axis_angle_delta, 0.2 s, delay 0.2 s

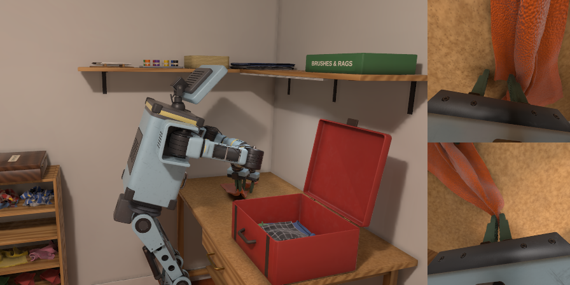R 425 51 88, 12 11 -99, 70 -71 1, 6. L 540 212 18, -8 8 -99, -70 70 12, 40. Base. Camera -254 -1802 767, 27 94 -21, 96 -27 2

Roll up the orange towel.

right position: 0.0 0.0 0.0; gripper: 0.6
left position: -0.2 -0.1 -0.3; rotation: -0.74 -0.68 -0.02 2.2; gripper: 4.0
base: 0.0 0.0 0.0
